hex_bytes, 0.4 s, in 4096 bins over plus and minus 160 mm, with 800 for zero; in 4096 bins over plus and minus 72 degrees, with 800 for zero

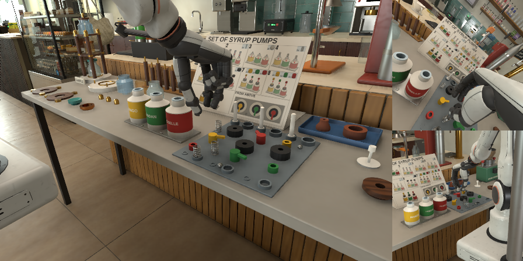R 11 206 616, 12 99 5, 68 -12 73, 27, tips 22 42 177, 33 90 178, 9 90 178, -14 57 93, -30 55 84. Base. Camera 338, -2 41 91, 100 4 0

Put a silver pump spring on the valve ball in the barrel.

68D7A7A3288F8586CDD078008008008007F27F980D8058007F47FD8077FF7FF80E800800800
